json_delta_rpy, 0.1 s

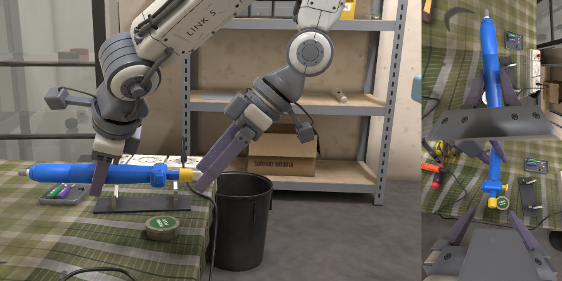R 751 -45 548, 63 3 -78, 5 -100 0, 80. L 921 -42 533, 36 -49 -79, 6 -84 54, 31. Camera 696 609 780, 6 -96 -26, -100 -7 1

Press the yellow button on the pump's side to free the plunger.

{"right": {"position": {"x": 12.9, "y": 0.0, "z": -1.2}}, "left": {"grip": 0.26}}
